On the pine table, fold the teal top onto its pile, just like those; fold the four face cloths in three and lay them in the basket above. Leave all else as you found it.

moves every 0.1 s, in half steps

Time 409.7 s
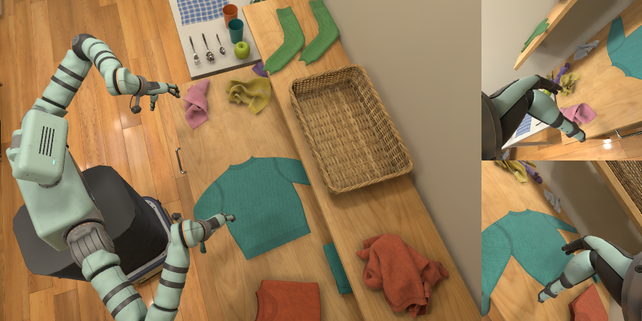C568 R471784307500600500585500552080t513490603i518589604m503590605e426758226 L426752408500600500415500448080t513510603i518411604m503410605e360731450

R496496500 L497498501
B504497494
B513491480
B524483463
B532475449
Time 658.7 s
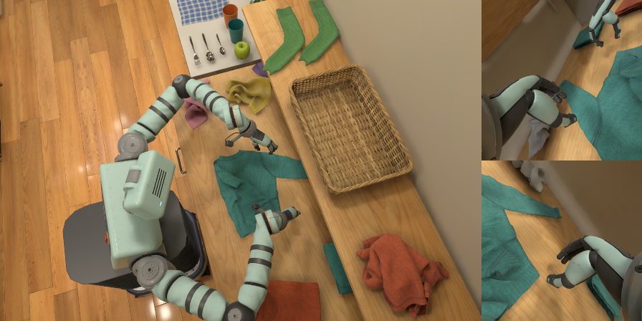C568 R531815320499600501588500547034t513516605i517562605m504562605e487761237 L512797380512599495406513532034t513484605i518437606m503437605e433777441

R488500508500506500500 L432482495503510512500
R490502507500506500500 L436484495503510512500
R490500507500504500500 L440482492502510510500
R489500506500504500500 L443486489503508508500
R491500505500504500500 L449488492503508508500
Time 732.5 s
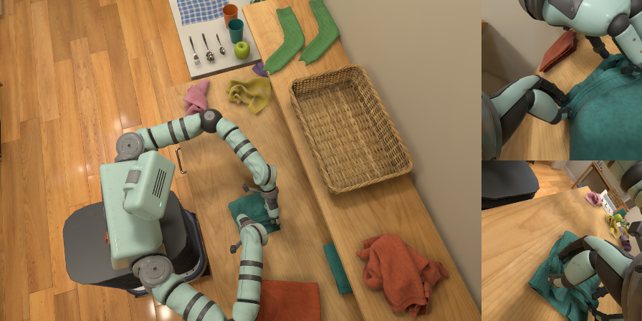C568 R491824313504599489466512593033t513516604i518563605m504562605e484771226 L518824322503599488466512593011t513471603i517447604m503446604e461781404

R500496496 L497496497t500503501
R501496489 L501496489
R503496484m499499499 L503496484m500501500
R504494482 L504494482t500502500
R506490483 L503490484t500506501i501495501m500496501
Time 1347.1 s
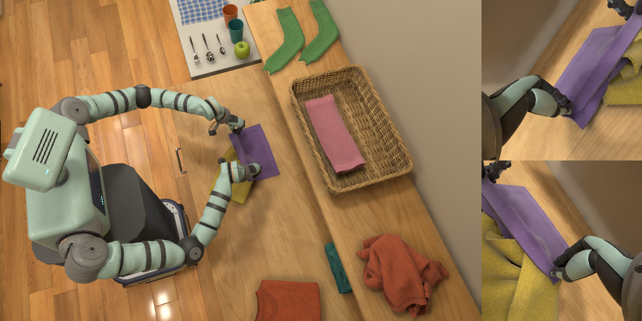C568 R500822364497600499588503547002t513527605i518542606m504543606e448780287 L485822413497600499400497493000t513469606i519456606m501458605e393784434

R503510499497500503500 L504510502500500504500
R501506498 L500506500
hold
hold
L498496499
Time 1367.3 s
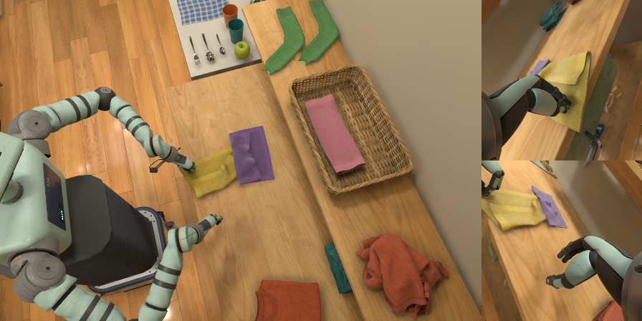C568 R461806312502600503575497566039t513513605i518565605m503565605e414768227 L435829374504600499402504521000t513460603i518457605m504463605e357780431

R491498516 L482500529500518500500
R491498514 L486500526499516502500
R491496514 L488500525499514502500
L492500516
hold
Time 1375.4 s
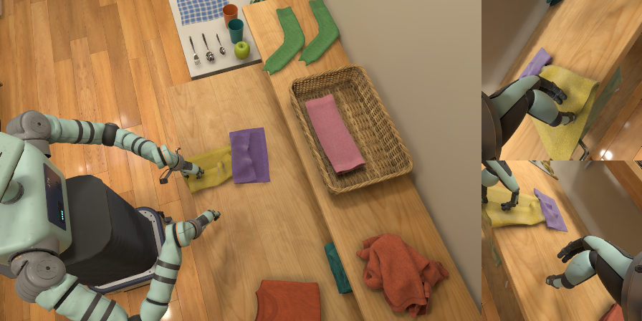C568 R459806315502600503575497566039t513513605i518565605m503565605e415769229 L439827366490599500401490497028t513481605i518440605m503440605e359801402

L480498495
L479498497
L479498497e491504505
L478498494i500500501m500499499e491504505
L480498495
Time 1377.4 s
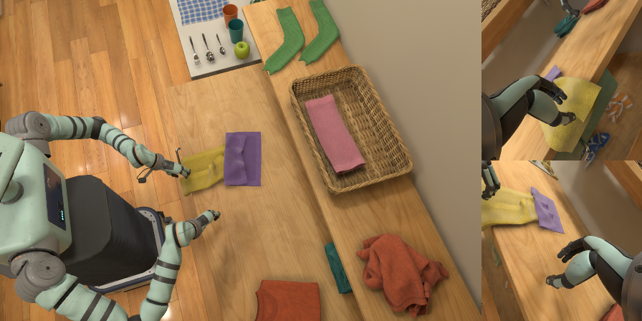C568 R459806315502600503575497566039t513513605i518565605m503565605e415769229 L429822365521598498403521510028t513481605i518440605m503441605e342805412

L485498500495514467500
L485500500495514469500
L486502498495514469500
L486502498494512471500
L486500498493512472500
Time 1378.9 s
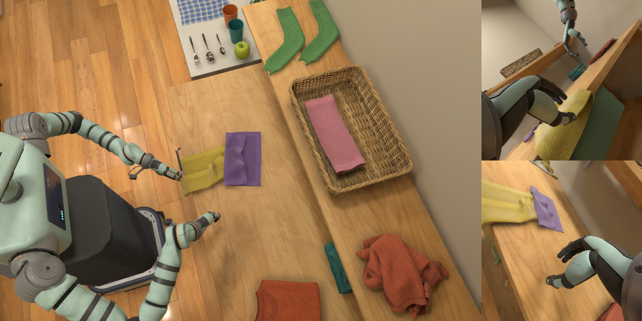C568 R460806313502600503575497566039t513513605i518565605m503565605e415769228 L423827364564573474433569528028t513481605i518440605m503441605e317805419

R503496484 L493522501490516478500
R504496482 L500522500489514480500
R503496479 L507520499491510481500
R501496478 L512516499490508482500
R502496481 L512508497
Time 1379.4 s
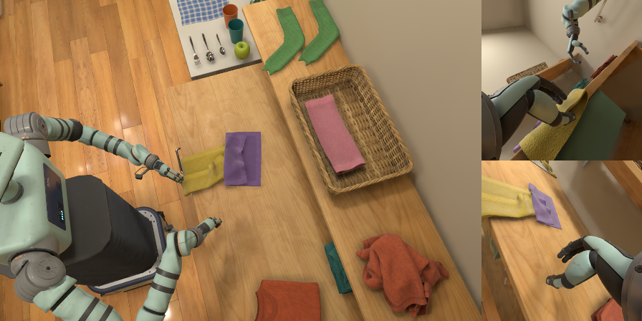C568 R461805308502600503575497566039t513513605i518565605m503565605e413767224 L424832364571559461449581528028t513481605i518440605m503441605e315809412

R502496481 L514498498
R501496483 L513494500
R500496485 L512494499501500498500
R501496487 L509492500
R501496489 L507490499
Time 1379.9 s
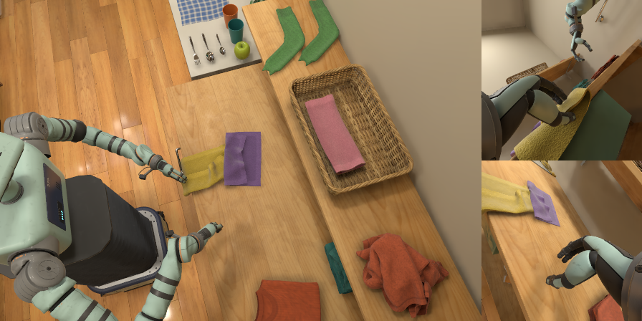C568 R462805304502600503575497566039t513513605i518565605m503565605e411766220 L428832364572557461450582528028t513481605i518440605m503441605e319809412

R500496491 L504486500
R497496492 L503484499
R497496492 L501484498
R498498495 L500484500
R499498497
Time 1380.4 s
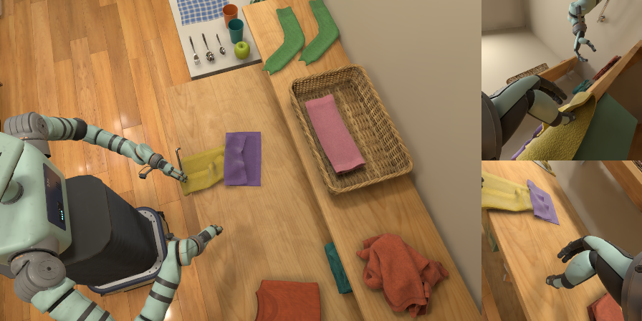C568 R462805302502600503575497566039t513513605i518565605m503565605e410765219 L429828363572557461450582528028t513481605i518440605m503441605e320809413

hold
L498496499
hold
hold
L497500501t500496500i500503500m500504500
L495502502t500494500i500504500m500505500
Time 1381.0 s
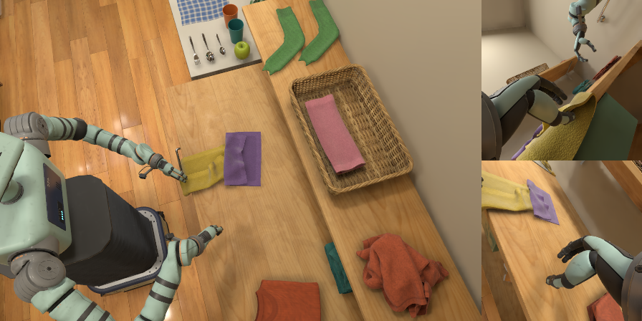C568 R462805301502600503575497566039t513513605i518565605m503565605e410765219 L429829363572557461450582528024t513479605i518442605m503443605e320809413

L495502502i500504500m500505500
L497502503t500495500i500504500m500505500
L497502503t500495500i500504500m500505500
L496500500t500495500i500504500m500506500
L496500500t500495500i500505500m500506500
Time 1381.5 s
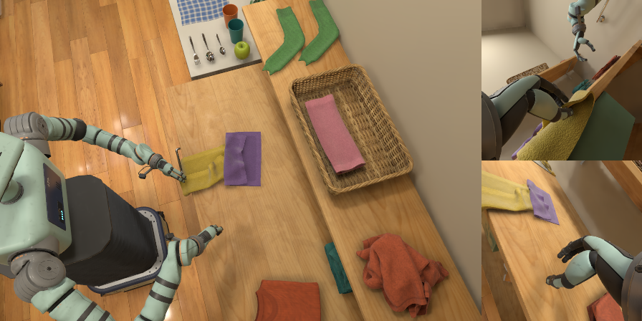C568 R462805302502600503575497566039t513513605i518565605m503565605e410765219 L428830364572557461450582528009t513471605i518448605m503451606e319809413

L495502502t500495500i500505500m500506500
L495502502t500495500i500505500m500506500
L495502502t500494500i500505500m500506499
Lt500494500i500505500m500507499
Lt500492499i500506500m500507499
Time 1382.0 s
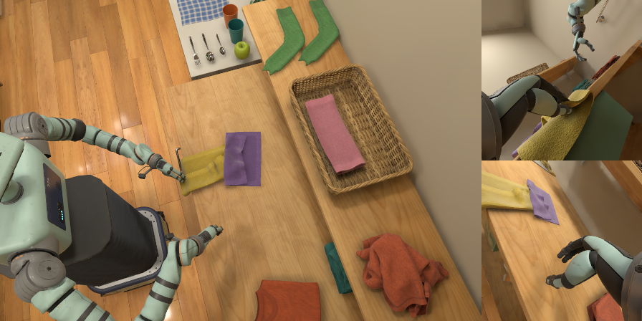C568 R462805302502600503575497566039t513513605i518565605m503565605e410765219 L428831364572557461450582528001t513468606i518453606m503456607e318809412

Lt500495499i500507499
Lt500496498i500508498m501503498
Lt501488497m501506497
Lt502477492i498511495m501509495
Lt503469488i497516493m501512494
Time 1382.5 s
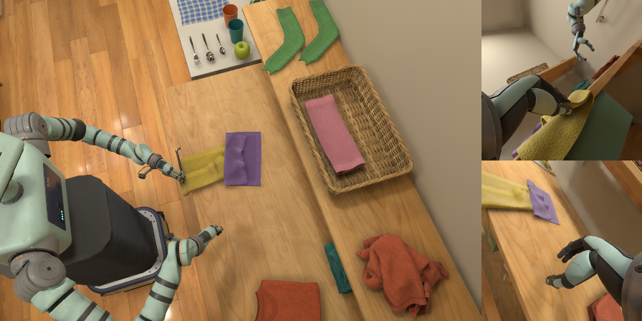C568 R462805302502600503575497566039t513513605i518565605m503565605e410765219 L428831364572557461450582528000t512468606i518455606m502458607e318809412

Lt503468486i498518491m502512493
Li498519491
hold
hold
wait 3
L501486498501502503500
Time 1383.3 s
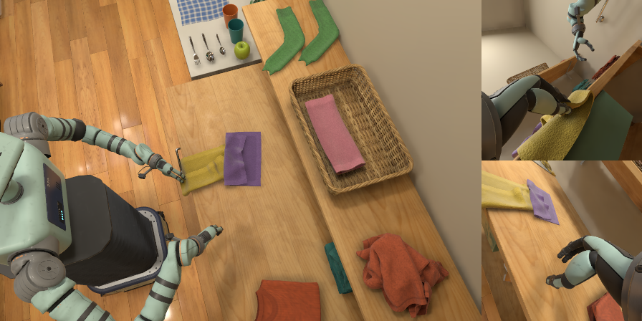C568 R462805302502600503575497566039t513513605i518565605m503565605e410765219 L428831364572557461450582528000t512467606i518456606m502458607e318809412

L503474497503504508500
L504470495505506509500
L504470495507506510500
L506468492508506512500
L507468490507508514500
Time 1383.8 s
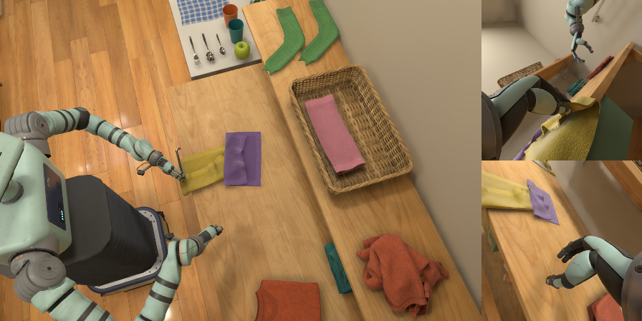C568 R462805302502600503575497566039t513513605i518565605m503565605e410765219 L429825363566564461445577533000t512467606i518456606m502458607e325802423

L508470488509508515500
L509470486510508516500
L510468483512510517500
L513468477513512519500
L515470472514512522500
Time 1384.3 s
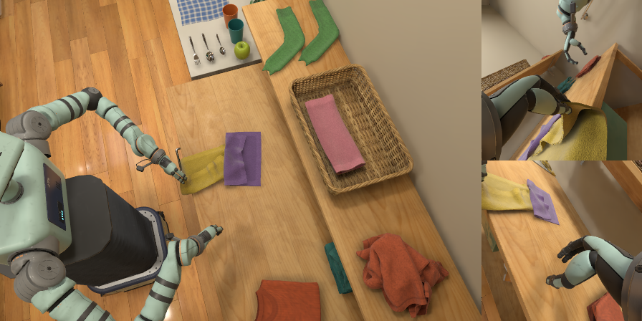C568 R462805302502600503575497566039t513513605i518565605m503565605e410765219 L432817358550578463437562547000t512467606i518456606m502458607e344784436

L516472470518514524500e604392517
L515478467520514523500e605388502
L513486466519514522500
L514492465519514522500
L514496465521514521500
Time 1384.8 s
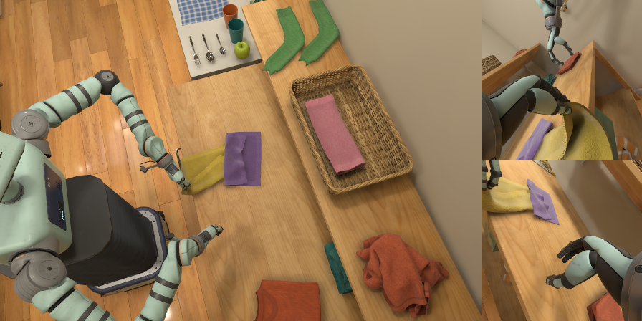C568 R462805302502600503575497566039t513513605i518565605m503565605e410765219 L436814349528592473433539564000t512467606i518456606m502458607e370758434

L513498462521514521500
L513502462521512521500
L510504463520510518500
L509504467519510515500
L507508470517508515500
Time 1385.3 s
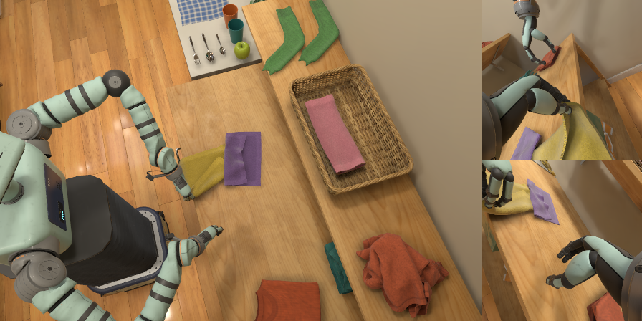C568 R462805301502600503575497566039t513513605i518565605m503565605e410765219 L439816340508599490436513576000t512467606i518456606m502458607e389734414

L506512472516506514500
L505514474515506511500
L504516478514506509500
L502518481512504508500
L501518483510502507500e504478376
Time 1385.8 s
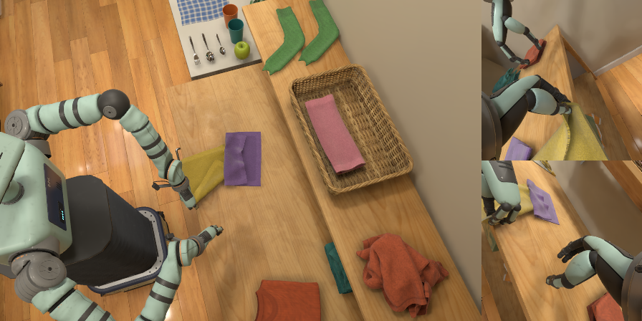C568 R462805301502600503575497566039t513513605i518565605m503565605e410765219 L441821334499600502440498580000t512467606i518456606m502458607e396719383

L500518485510502507500e499498401
L499516488508502506500e496506423
L498510495e497508454
Le500508485
hold
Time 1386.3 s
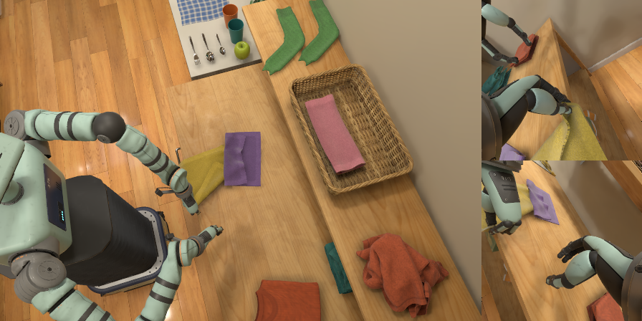C568 R462805301502600503575497566039t513513605i518565605m503565605e410765219 L442825331494599508441490580000t512467606i518456606m502458607e396719367

hold
hold
hold
hold
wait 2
L495498502e503506508
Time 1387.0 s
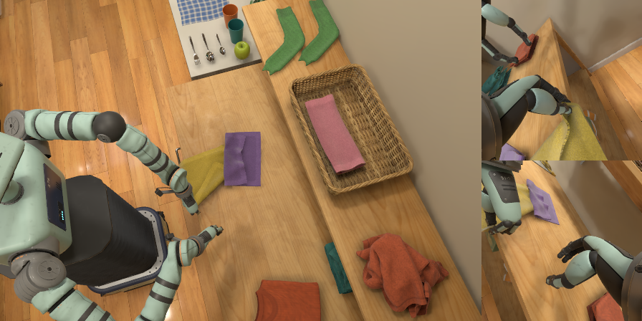C568 R462805301502600503575497566039t513513605i518565605m503565605e410765219 L441825331494599508441490580000t512467606i518456606m502458607e396719367

Le504508524
Le505510528
L497494501500500500500e504510526
Le503510517
Le503510512
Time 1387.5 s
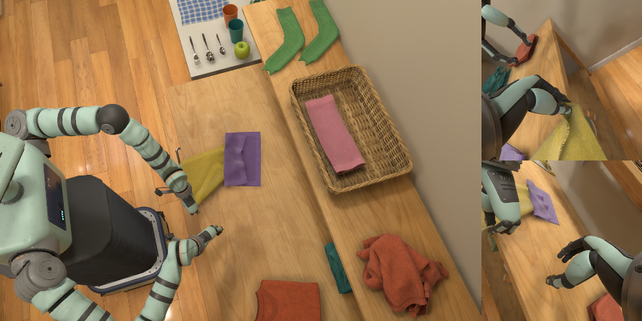C568 R462805301502600503575497566039t513513605i518565605m503565605e410765219 L441825331494599508441490580000t512467606i518456606m502458607e397720374

Le502510514
Le502510514
hold
L497498501e503512508
Le501512516
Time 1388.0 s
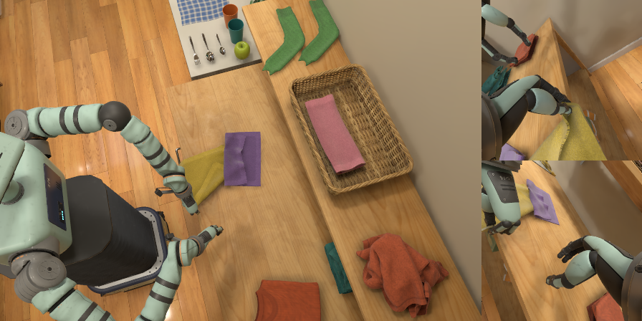C568 R462805301502600503575497566039t513513605i518565605m503565605e410765219 L441825331494599508441490580000t512467606i518456606m502458607e397722377

L500498500t503476490i498513494m502507495
L502500496t502494496i499499498m501495498
L503500495t501510499i501485501m501488499
L503500495t501514499i503487499m500486499
L503500495t500515499i502487499m500485500
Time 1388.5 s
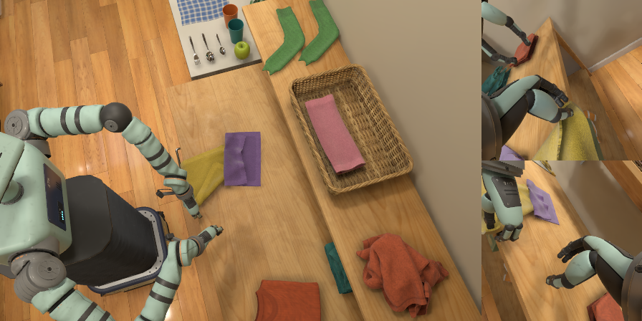C568 R462805301502600503575497566039t513513605i518565605m503565605e410765219 L442826329494599508441490580018t513476605i518444606m504446605e397724377

L504500495t500508500i501495499m500492500
L504500495t500502500i500499500m500497500
L504500495m500501500
hold
L498498499
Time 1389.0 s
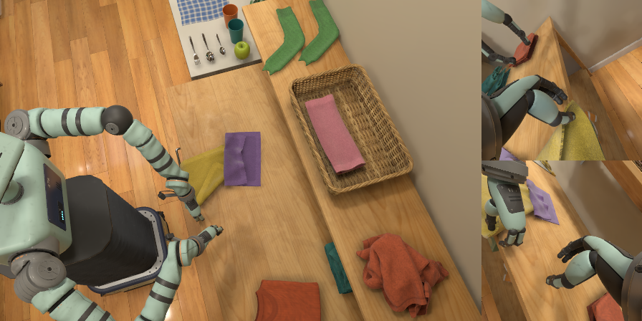C568 R462805301502600503575497566039t513513605i518565605m503565605e410765219 L444827328494599508441490580026t513480604i518441605m504441605e398725376

hold
hold
hold
hold
hold
